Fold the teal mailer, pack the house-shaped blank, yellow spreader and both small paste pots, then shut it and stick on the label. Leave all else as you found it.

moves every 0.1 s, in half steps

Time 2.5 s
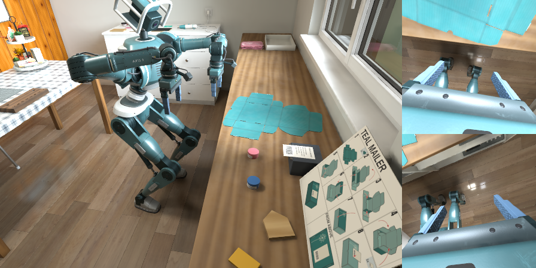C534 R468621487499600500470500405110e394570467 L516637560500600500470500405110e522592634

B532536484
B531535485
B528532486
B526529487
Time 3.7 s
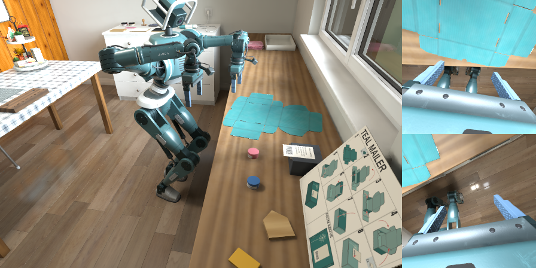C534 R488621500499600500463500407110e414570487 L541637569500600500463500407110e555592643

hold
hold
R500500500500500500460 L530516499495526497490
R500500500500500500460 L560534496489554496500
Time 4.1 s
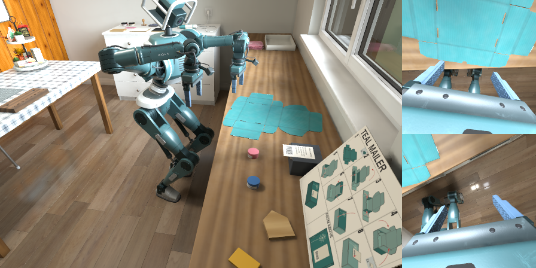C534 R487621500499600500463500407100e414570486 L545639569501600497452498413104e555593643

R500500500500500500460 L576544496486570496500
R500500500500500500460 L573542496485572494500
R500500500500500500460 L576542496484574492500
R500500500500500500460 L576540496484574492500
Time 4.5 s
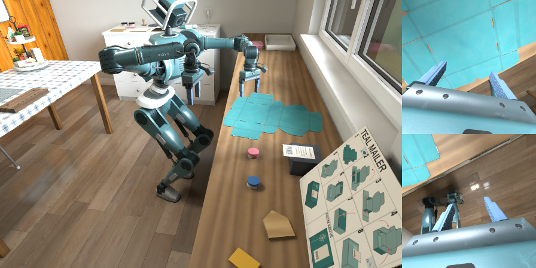C534 R488621500499600500463500407064e414570486 L561648568500599486415493449100e556601650

R500500500500500500460 L576542496484576492500e502526519
R500500500500500500460 L573542496484576492500
R500500500500500500460 L573542496485574491500
R500500500500500500460 L575542495484574492500
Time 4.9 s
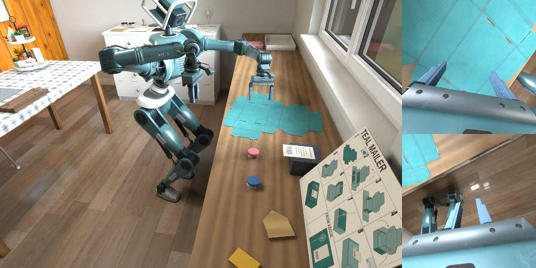C534 R488621500499600500463500407028e414570486 L576656567495597476400495500100e556607652

R500500500500500500467 L573542496485572494500
L566540496488564494500
L542524498491540495500
L514508499
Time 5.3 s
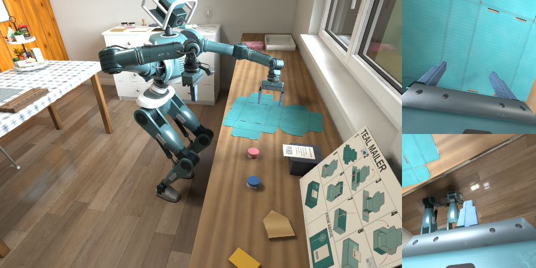C534 R488621500499600500463500407000e414570486 L588663566488595471407500537100e555612647

L502498499
L499500498502500499500
L499500498
hold
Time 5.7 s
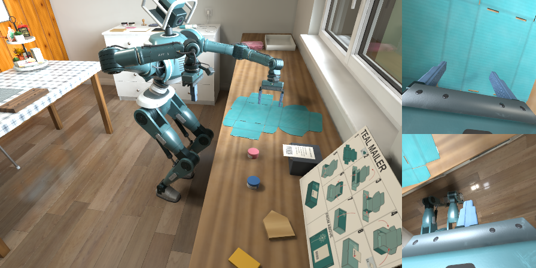C534 R488621500499600500463500407000e414570486 L587663566489595471407500537100e555612646

R500502500
R499504498502500499500
R499510496506500498500
R498516494509500495500e488534491
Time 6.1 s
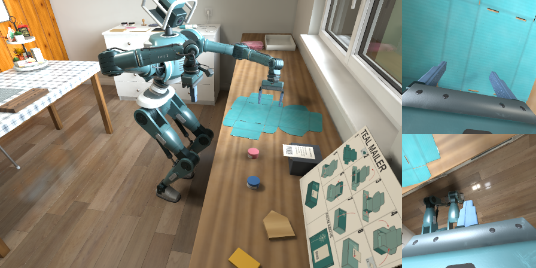C534 R488622499501600503463503407000e413572486 L587662566489595471407500537100e555611646

R501522494512500493500e485542491
R503528498514498492500e486552488
R507534502517496492500e490564485
R513542507520492490500e498574484
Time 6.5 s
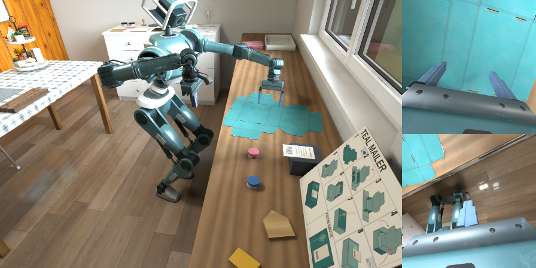C534 R488628499507599514466516407000e411583483 L587662566489595471407500537100e555611647

R521546517521490488500e506578485
R531548529521484488500e519584485
R541550542521478488500e535590483
R551548554520474487500e549590487
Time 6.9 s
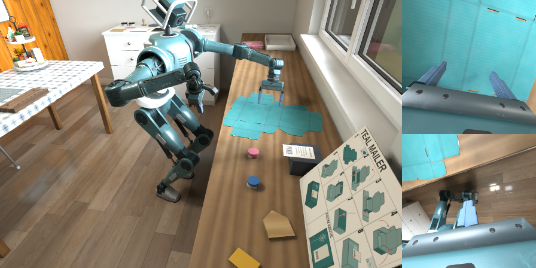C534 R495639506512594531480533408000e415601480 L587662566489595471407500537100e555611647

R562542569519468485500e568580490
R566536583514462486500e583572493
R567528595510456487500e600560498
R566520603507452487500e609546503
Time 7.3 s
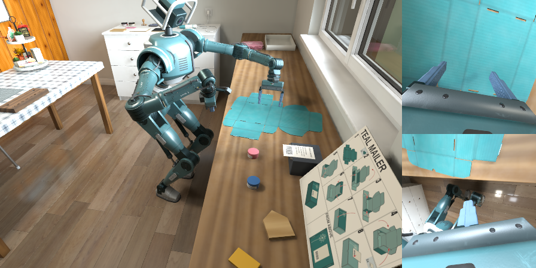C534 R509646524510589544510543410000e432616479 L587662566489595471407500537100e555611646

R563514609502448486500e617530510
R556510613494446487500e625512516
R545506609489446486500e623492523
R536504604484446487500e615480526
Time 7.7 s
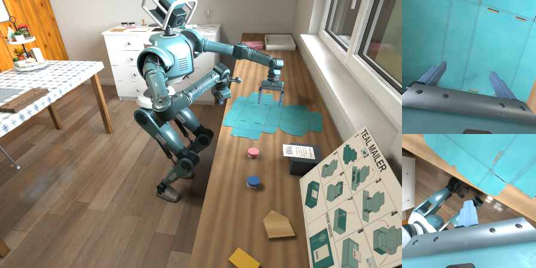C534 R519648547501591542548536420000e458620482 L587662566489595471407500537100e555612646

R526504594480448488500e610468533
R520504584476450489500e604456538
R516506572474452490500e595446543
R512508557474458490500e579444542
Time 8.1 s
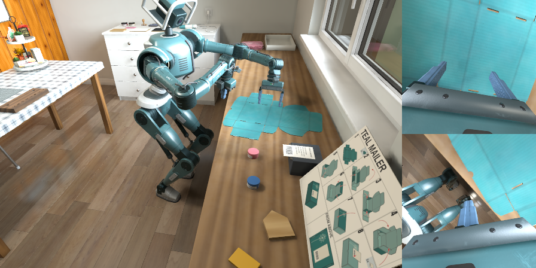C534 R523649564496597525576519438000e480611490 L587662566489595471407500537100e555612646

R507508545474464490500e566448542 Le502492499
R505508532475468491500e553454542
R505508522477474493500e543454535
R504508515479478493500e534460534
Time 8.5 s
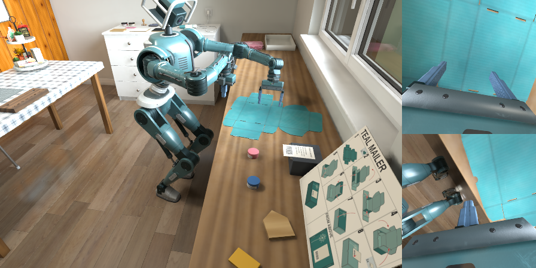C534 R524651570498600507589505454000e491600499 L587663566489595471407500537100e555610646

R505506509483484495500e524474524
R502502506490490497500e514482514
R501500502496496498500
R500502500
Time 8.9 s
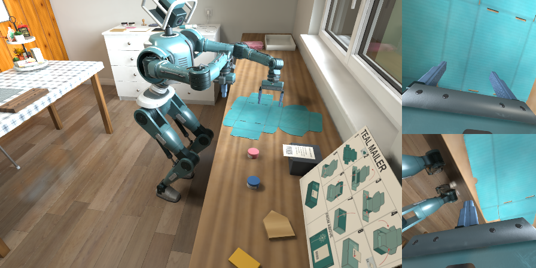C534 R525652571500600500591500460000e495596502 L587663566489595471407500537100e555611647

hold
hold
R502544499498496501500 L503522500
R506586498498492501500 L506544501
R506594498 L504550502
